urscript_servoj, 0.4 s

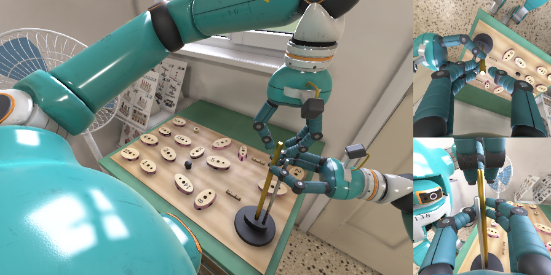R joints 61 48 -30 95 146 -76 14, 409 -35 271, -47 88 0, 88 47 -1, 5, tips 0 -10 145, 12 12 147, -12 13 146. L joints 127 38 -65 98 -71 101 -146, 406 -30 333, 1 -1 -100, -54 84 -1, 21, tips 0 20 146, 12 -18 147, -12 -18 147. Torso joints 412. Base. Camera 118 -119 564, 55 55 -63, 71 -71 -1
servoj([1.0658, 0.8390, -0.5258, 1.6628, 2.5406, -1.3332, 0.2524]) # right
rq_move(244) # right
set_thumb([0.000, -0.010, 0.145]) # right
set_index([0.012, 0.012, 0.147]) # right
set_middle([-0.012, 0.013, 0.146]) # right
servoj([2.2118, 0.6689, -1.1366, 1.7066, -1.2373, 1.7567, -2.5494]) # left
rq_move(213) # left
set_thumb([0.000, 0.020, 0.146]) # left
set_index([0.012, -0.018, 0.147]) # left
set_middle([-0.012, -0.018, 0.147]) # left
set_torso([0.412])
set_base([0.000, 0.000, 0.0000])

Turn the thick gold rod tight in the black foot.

servoj([1.0625, 0.8372, -0.5266, 1.6622, 2.5380, -1.3343, 0.2490]) # right
rq_move(255) # right
set_thumb([0.000, 0.012, 0.132]) # right
set_index([0.012, -0.009, 0.137]) # right
set_middle([-0.012, -0.007, 0.137]) # right
rq_move(212) # left
set_index([0.012, -0.019, 0.147]) # left
set_base([0.000, 0.000, -0.0003])
